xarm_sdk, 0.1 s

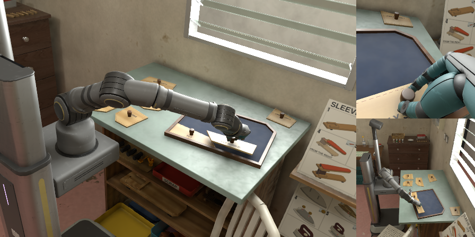R 375 -453 919, 30 38 -87, 79 -62 0, 7, tips 13 23 104, 14 49 106, 6 37 54. Base. Camera -567 -847 1588, 71 48 -52, 60 -80 8
arm.set_servo_cartesian([374.7, -452.9, 918.9, -179.7, -29.1, 51.7])
arm.set_gripper_position(74)
arm.move_thumb(12.8, 23.3, 104.4)
arm.move_index(13.6, 48.8, 105.9)
arm.move_middle(5.6, 36.9, 53.5)
base.move(0.0, 0.0, 0.0)

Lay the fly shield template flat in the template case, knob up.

arm.set_servo_cartesian([374.4, -454.0, 914.5, -179.8, -28.9, 51.6])
arm.set_gripper_position(0)
arm.move_thumb(14.8, 32.3, 102.4)
arm.move_index(15.1, 39.2, 102.8)
arm.move_middle(5.6, 37.9, 52.5)
